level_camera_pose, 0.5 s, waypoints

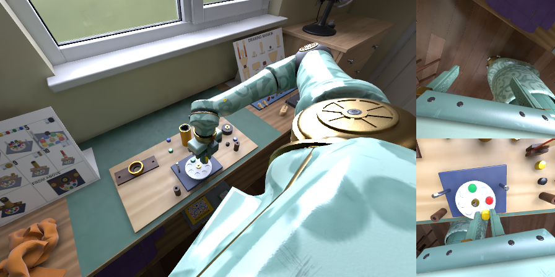R -9 503 337, 0 100 0, 72 0 70, 19. L -308 653 -216, 0 100 0, 61 0 79, 110. Base. Head -52 49. Camera 1326, 0 76 65, 100 0 0
R498626334500600500572500570019 L423663196500600500561500579110 B500500500 E500500

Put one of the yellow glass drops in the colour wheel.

R490633324499600500586500551012
